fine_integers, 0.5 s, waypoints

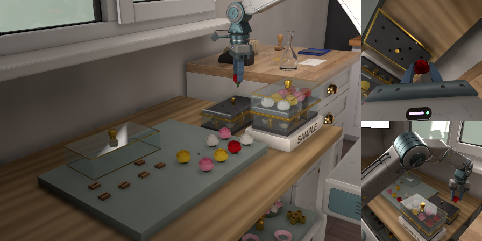R 629 -205 146, 0 1 -100, 71 -70 0, 38. Base. Camera -43 949 480, 59 -72 -35, -78 -62 -4
62864,-20473,14593,-28919,-12097,-62,3810,0,0,0

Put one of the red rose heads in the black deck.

62746,-20227,9893,-28912,-12093,-54,3225,-1,-1,-4
